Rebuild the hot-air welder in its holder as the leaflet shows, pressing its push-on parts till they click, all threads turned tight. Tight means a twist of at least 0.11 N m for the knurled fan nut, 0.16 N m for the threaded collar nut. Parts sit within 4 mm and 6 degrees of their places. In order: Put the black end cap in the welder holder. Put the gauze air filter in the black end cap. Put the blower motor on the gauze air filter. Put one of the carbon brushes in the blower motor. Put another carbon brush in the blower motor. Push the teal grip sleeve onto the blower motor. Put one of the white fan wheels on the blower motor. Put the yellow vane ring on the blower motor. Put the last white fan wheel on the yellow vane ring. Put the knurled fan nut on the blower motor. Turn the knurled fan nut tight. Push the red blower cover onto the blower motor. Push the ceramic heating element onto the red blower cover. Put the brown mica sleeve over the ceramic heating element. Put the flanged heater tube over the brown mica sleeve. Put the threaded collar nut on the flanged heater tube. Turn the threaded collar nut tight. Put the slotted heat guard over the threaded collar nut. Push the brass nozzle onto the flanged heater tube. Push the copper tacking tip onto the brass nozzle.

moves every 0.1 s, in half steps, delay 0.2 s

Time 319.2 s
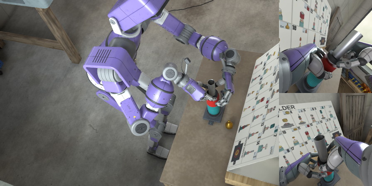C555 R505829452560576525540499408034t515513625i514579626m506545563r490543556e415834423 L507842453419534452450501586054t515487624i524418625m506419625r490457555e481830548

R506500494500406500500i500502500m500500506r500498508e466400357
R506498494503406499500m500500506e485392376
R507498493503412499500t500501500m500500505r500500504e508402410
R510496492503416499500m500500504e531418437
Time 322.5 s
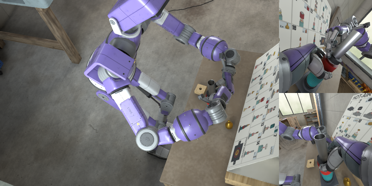C555 R506830452471577556588499547029t515516624i515577625m506544569r490540561e427802388 L507842453419534452450501586054t515487624i524418625m506418625r490457555e481830548

R488500500501580498500m500500497r500501497
R488500504503574499500e449534517
R490500508501580498500m500500497r500501498e458592561
R491500506500590500500e475628605
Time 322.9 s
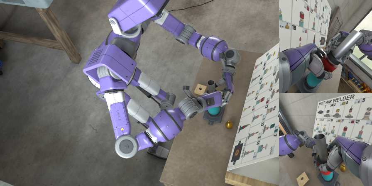C555 R506830451508577563599499488029t515516624i515577626m506544566r490541558e411804386 L507842453419534452450501586054t515487624i524418625m506419625r490457555e481830548

R492500505500596500500
R494500506500600500500t503515498i502482497m500501499r500502499
R494500506500592500500
R496498507500574500500e548552614
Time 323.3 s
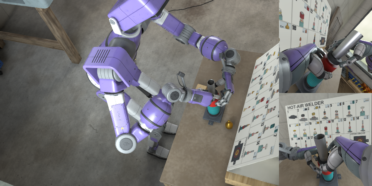C555 R505830452546577545571499430029t514517624i515577626m506544563r490541557e411829412 L507842453419534452450501586054t515487624i524418625m506419625r490457555e481830548

R497498505500548500500e539526573
R498498503500522500500
hold
R500498500
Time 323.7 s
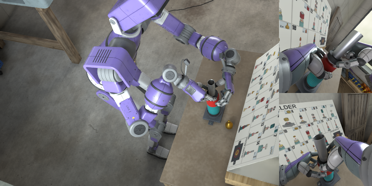C555 R505830452562576520532499405030t515516624i515577626m506545563r490543556e417836428 L507842453419534452450501586054t515487624i524419625m506419625r490457555e481830548

hold
Rt501509499i501491499
Rt500501500i500500501
R500496500t500499500i500501500
Rt500498500i500501500
R501500498500488500500t500498500i500502499
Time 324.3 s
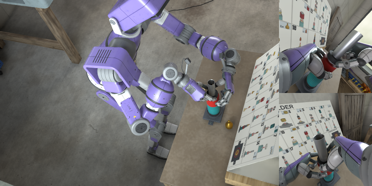C555 R505830452562576520532499405032t514515624i515578626m506545563r490543556e418836429 L507842453419534452450501586054t515487624i524418625m506419625r490457555e481830548

R500502496499468502500t500498500i500503500
R503502492499442502500t500495500i500506500m500499504r500498504e461462409
R505502492500418500500t501497500m500499506r500499505e452432367
R507500493500404500500i500502500m500500506r500499505e458404354
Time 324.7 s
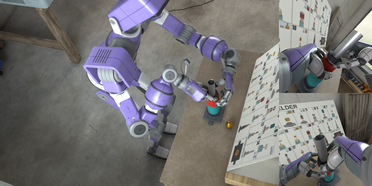C555 R505830452557577529546499411036t514512624i515581626m506545563r490543556e414833419 L507842453419534452450501586054t515487624i524418625m506419625r490457555e481830548

R506500494500404500500m500500506r500499506e478394372
R508496495503410499500m500500505
R509498494503414499500m500499504r500499504
R511498490503418499500
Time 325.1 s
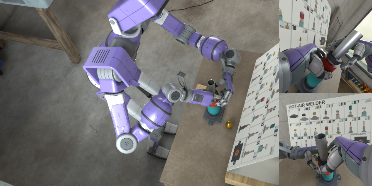C555 R505830452526578557592499460039t515510624i515584626m506544571r490541563e409813393 L507842453419534452450501586054t515487624i524418625m506419625r490457555e481830548

R514498493502418501500m500500501e565468487
R516498498500414500500
R511498505501408498500 Lt501476496m500510499
R510498506501404498500
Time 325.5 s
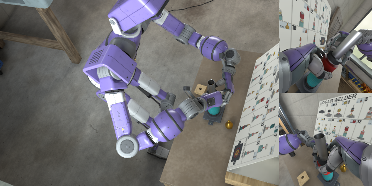C555 R506830451487577562598500521039t515510624i515584626m506544574r490540566e423804389 L507842453419534452450501586054t515487624i524418625m506419625r490457555e481830548

R511498509500398500500
R510500511499396502500
R505500510497408501500
R503500509498426499500
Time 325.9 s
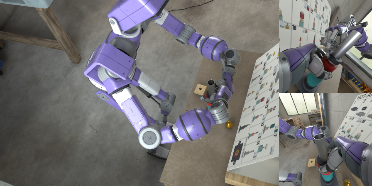C555 R507830452449577540559498580039t515510624i515584626m506544574r490540566e451801401 L507842453419534452450501586054t515487624i524418625m506418626r490457555e481830548

R501500506497452501500e558468542
R501500503497478501500
hold
hold
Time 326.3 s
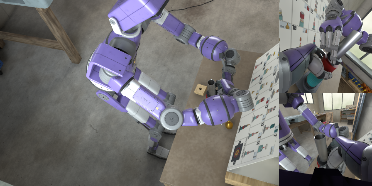C555 R507829453437576512516498599039t515510624i515584626m506544574r490540566e465795411 L507842453419534452449501586054t515487624i524418625m506418626r490457555e481830548

hold
Rt500505500i500497500
hold
Ri500497500
Rt500504500i501496500
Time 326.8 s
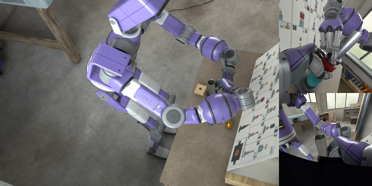C555 R507829453437577511515498599036t515512624i515582626m506544574r490540566e465795411 L507842453419534452449501586054t515487624i524418625m506418626r490457555e481830548

Ri501495500
R500502500500504500500t500498500i500494500
R499502497500522500500t500502500i500497500
R497502493500544500500t500509499i500492499m500500498r500500499
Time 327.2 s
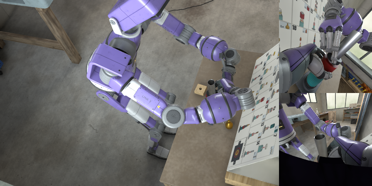C555 R507829453437577511516498599032t515514625i515579626m506544574r490540566e465796411 L507842453419534452449501586054t515487624i524418625m506418626r490457555e481830548

R495502490500570500500t501517498i501488498m500500497r500500497
R493500488500590500500t501517497i501485497m500500497
R490500489502602501500t502518497i502483497m500500497r500500497e360522422
R489500491503602499500m500500497r500500497e359506431
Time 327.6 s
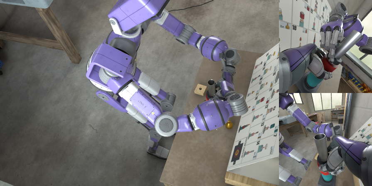C555 R507830452446577534552499585030t515516624i515577626m506544572r490540564e447802398 L507842453419534452449501586054t515487624i524418625m506418626r490457555e481830548

R490500494503596499500m500500497
R489500495502590501500m500500497r500500497
R489500498501582498500
R489500502501576498500m500500497r500501497
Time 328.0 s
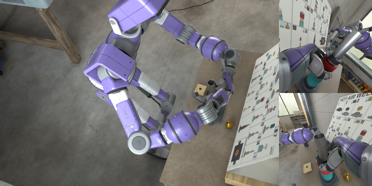C555 R506830451482577561596499528029t515516624i516577626m506544568r490540561e421801386 L507842453419534452450501586054t515487624i524418625m506418626r490457555e481830548

R488498507503576499500e449548527
R490498508503582499500m500500497r500501498e459606576
R491500506501588498500e478630612
R492500505500596500500m500501498r500501499e507624633
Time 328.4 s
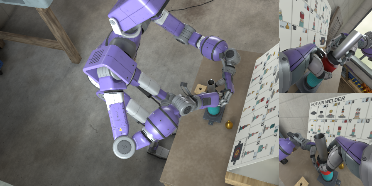C555 R505830452520577561596499471029t514517624i515577626m507544565r490541557e409811392 L507842453419534452450501586054t515487624i524418625m506418626r490457555e481830548

R494500506500602500500e537610652
R495498508500588500500e549576638
R496498507500568500500e547546609
R498498503499542502500e535522568
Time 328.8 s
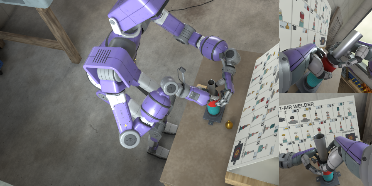C555 R505830452555576534554499416029t514516624i515577626m506545563r490542556e413833420 L507842453419534452450501586054t515487624i524418625m506418626r490457555e481830548

R499498502499518502500
hold
hold
Rt504517497r499501499
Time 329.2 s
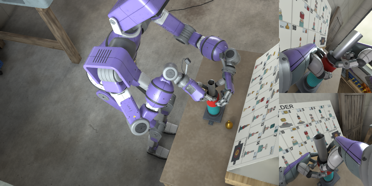C555 R505830452562576519531499405030t514516624i515577626m506545563r490542556e418836429 L507842453419534453450501586054t515487624i524418625m506418626r490457555e481830548

Rt504515498i501484497
Rt501507499i500493499r500501500
R500496500500498500500t499500500i500501500r501499501
Rt500499500
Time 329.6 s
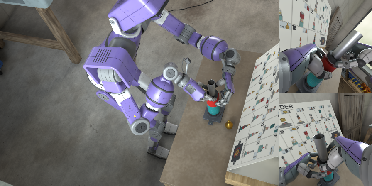C555 R505830452561577519531499405030t515516624i515577626m506545563r489543555e418836429 L507842453419534452450501586054t515487624i524418625m506418626r490457555e481830548

Rt500499500i501502500
R499500497500486500500t500498500i500502500
R502500497500464500500t500497500i500504500
R504502493499436502500t501494500i500505500m500499505r500499504e459458397 Lt503476496i499512498m500511498
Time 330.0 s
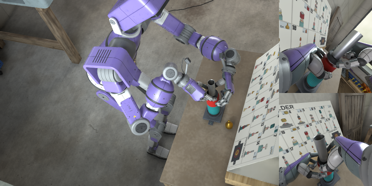C555 R505829452561576522536499407034t514513624i515579626m506545563r490542556e417836427 L507842453419534452450501586054t515487624i524418625m506418626r490457555e481830548

R505504492499412502500t501496500m500499506r500499505e454426361
R504502493500404500500t501498500m500500506r500499505e462402356
R506498494503406499500m500500506r500499505
R508498495503410499500t500501500m500500505r500499504
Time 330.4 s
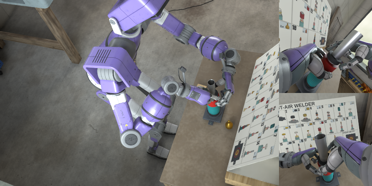C555 R505830452538578550581498441040t515509624i515584626m506544568r490541561e409822402 L507842453419534452450501586054t516487624i524418625m506418626r490457555e481830548

R509498494502416501500m500499504r500499503
R511498490502420501500e549442465
R513498494502418501500m500500501r500500501e568476494
R513498501503412499500
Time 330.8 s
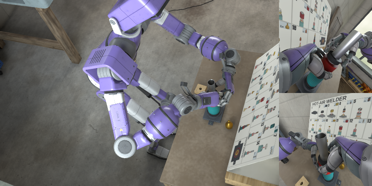C555 R506830452500577563600500500039t515510624i515584626m506543573r491540565e415805387 L507842453419534453450501586054t515487624i524418625m506418626r490457555e481830548

R511500505503406499500
R510498506501402498500
R511498509500398500500
R509500513497396501500
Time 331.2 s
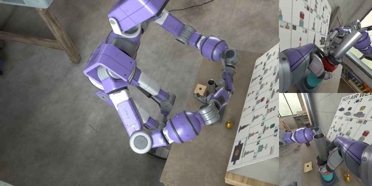C555 R506830452460577551577498563039t515510624i515584626m506544574r491540566e437804394 L507842453419534453450501586054t515487624i524418625m506418626r490457555e481830548

R505500510497412501500
R502500508497430501500
R500500504497456501500e553468539
hold
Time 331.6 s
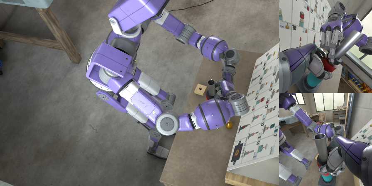C555 R507830452438576517523498597039t515510624i515584626m506544574r491540566e462798409 L507842453419534453450501586054t515487624i524418625m506418626r490457555e481830548

R501500498498496499500
hold
hold
Rt500505500i499496500
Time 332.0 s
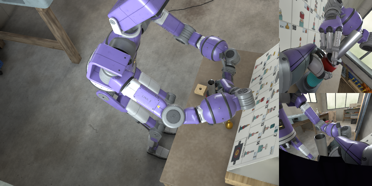C555 R507830452437577511515498599039t515510624i515584626m506544574r491540566e465795411 L507842453419534453450501586054t515487624i524418625m506418626r490457555e481830548

R500500500500502500500
Ri500496500
Rt500504500i500495500
Ri500495500
Rt500503500i500494500
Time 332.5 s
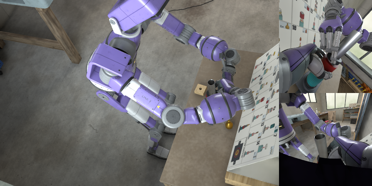C555 R507830452437577511516498599032t515515624i515579626m506544574r491540566e465795411 L507842453419534453450501586054t515487624i524418625m506418626r490457555e481830548

R500502500500512500500i501496499
R499502497500532500500t501509499i502490498m500500498r499501498
R497502491500560500500t502516497i502485497m500500497r500500497
R495502490502584501500t501516497m500500497
R492500490502598501500t501517497i501484497m500500497r500500497e367528419
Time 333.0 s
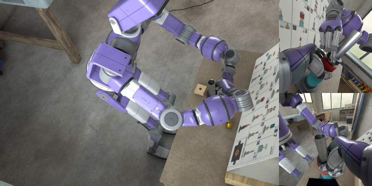C555 R507830453440577521532499595030t515515624i516577625m506544573r490541565e456799404 L507842453419534452450501586054t516487624i524418625m506418626r490457555e481830548

R490500489500602500500m500500497r500500497e358514425
R488500492501598498500m500500497e366500442
R489500495503590499500m500500497r500500497
R488500497503586499500
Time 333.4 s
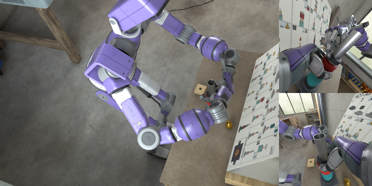C555 R506830452468577555587500550029t515516624i516577625m507544569r490540561e428802389 L507842453419534452450501586054t516487624i524418625m506418626r490457555e481830548

R488500500503582499500m500500497r500501497
R488500504501574498500e446528510
R490500508501576498500m500500497r500501498e458584554
R492500509501584498500e471626598
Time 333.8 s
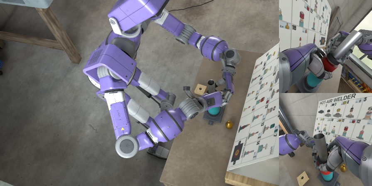C555 R506830451507577563599499490029t515516624i515577625m507544566r490541558e412803386 L507842453419534453450501586054t516487624i524418625m506418626r490457555e481830548

R492500505500594500500
R492500505500602500500m500501499r500501499
R493500507500598500500
R495498508500580500500e549560627
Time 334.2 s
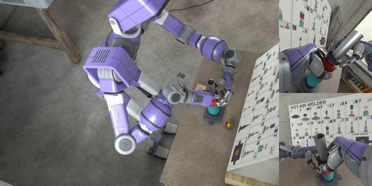C555 R505830452544577547574499433029t514517624i515577625m507544563r490542556e410828410 L507842453419534452450501586054t516487624i524418625m506418626r490457555e481830548

R497498505500554500500
R499498502500526500500
R499498502499508502500
R500498500
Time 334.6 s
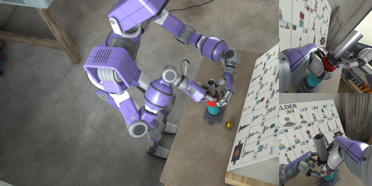C555 R505830452562576521532499405030t514516624i515577625m507545563r490543556e417836429 L507842453419534453450501586054t516487624i524418625m506419626r490457555e481830548

hold
hold
hold
R498498499
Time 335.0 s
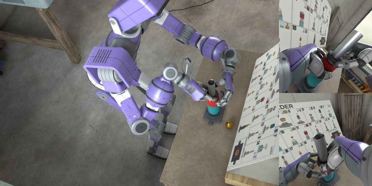C555 R505830452561577519531499405030t514516624i515577625m507545563r490543556e418836429 L507842453419534452450501586054t516487624i524418625m506419626r490457555e481830548

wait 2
R498496499t502510499i501490499
Rt500502500i500498500
Rt500499500i500501500
R500496500500496500500t500499500i500502500
R501498498500478500500t500499500i500502500
R503500495500456500500t500498500i500502500e468474427
R504504491500428500500t501495500i500504500m500499503r500499503
